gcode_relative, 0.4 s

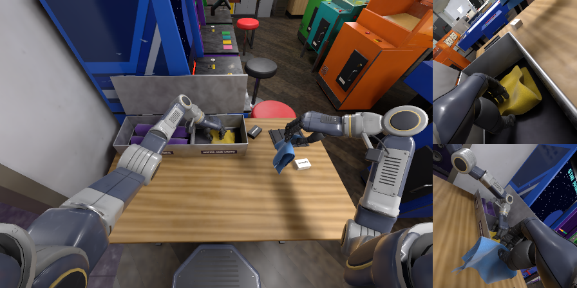R 442 -242 233, 17 33 -93, 43 82 37, 0, tips 17 43 122, 20 59 125, 4 57 125, -12 53 122, -27 55 109. L 627 3 26, 1 -11 -99, -7 99 -11, 32, tips 15 -23 125, 21 -71 125, 4 -70 125, -12 -70 122, -27 -73 109. Base. Head 0 52. Camera 109 -1 644, 61 0 -79, 0 -100 0

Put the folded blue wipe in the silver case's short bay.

T1 G91 G1 X0.0 Y0.0 Z0.0 A0.0 B0.0 C0.0 S0.0
T2 G91 G1 X-0.2 Y-13.8 Z-0.2 A0.0 B0.0 C0.0 S32.1
